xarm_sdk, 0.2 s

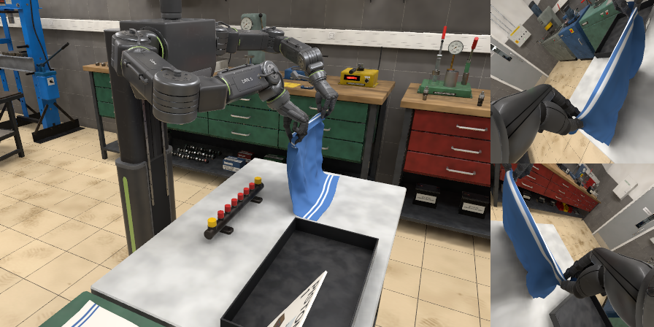R 480 -31 244, -1 -1 -100, 89 46 -1, 0, tips 17 33 104, 22 46 107, 6 40 105, -8 36 47, -18 35 43. L 479 265 242, -1 1 -100, -90 44 1, 0, tips 14 -30 105, 21 -42 106, 3 -39 106, -8 -36 47, -18 -35 43. Base. Camera 805 -994 603, -41 82 -40, 89 45 1
right.set_servo_cartesian([479.5, -30.8, 243.9, -179.2, 0.3, 117.2])
right.set_gripper_position(0)
right.move_thumb(17.5, 32.7, 104.4)
right.move_index(22.1, 45.8, 106.5)
right.move_middle(5.6, 39.8, 105.1)
right.move_ring(-8.0, 35.6, 47.3)
right.move_little(-18.0, 35.2, 42.9)
left.set_servo_cartesian([478.7, 265.1, 241.9, 179.4, 0.2, -116.3])
left.set_gripper_position(0)
left.move_thumb(14.5, -30.3, 105.4)
left.move_index(20.8, -42.3, 105.6)
left.move_middle(3.1, -38.6, 105.9)
left.move_ring(-8.1, -36.1, 46.7)
left.move_little(-18.3, -35.1, 42.6)
base.move(0.0, 0.0, 0.0)

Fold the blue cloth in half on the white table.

right.set_servo_cartesian([430.2, -33.1, 199.9, -176.2, 0.3, 117.7])
right.move_thumb(14.3, 45.5, 99.5)
right.move_index(18.4, 35.4, 102.7)
right.move_middle(4.5, 33.5, 101.5)
right.move_ring(-8.2, 34.9, 47.5)
right.move_little(-17.7, 35.2, 42.8)
left.set_servo_cartesian([428.2, 265.8, 197.4, 176.6, 0.2, -117.0])
left.move_thumb(13.9, -45.3, 100.2)
left.move_index(18.6, -34.6, 103.1)
left.move_middle(4.1, -32.0, 102.2)
left.move_ring(-8.2, -36.2, 46.5)
left.move_little(-18.1, -35.1, 42.6)
